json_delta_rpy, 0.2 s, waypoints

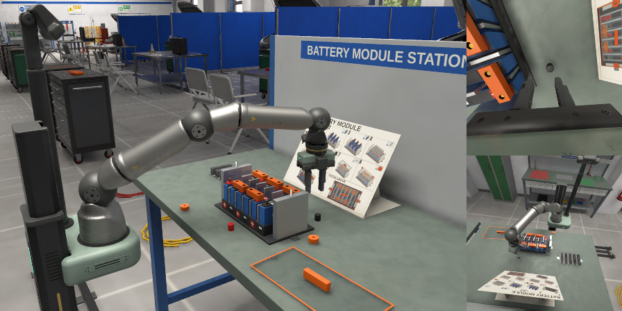R 637 -339 115, 0 0 -100, 97 -23 0, 36. Base. Camera -237 -1271 634, 50 81 -31, 85 -53 -2

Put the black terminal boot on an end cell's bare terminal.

{"arm": {"position": {"x": 12.0, "y": -5.2, "z": -41.3}, "rotation": {"roll": -0.1, "pitch": -0.1, "yaw": -1.4}}, "base": {"forward": 0.1, "left": -0.2, "turn_left": 0.0}}
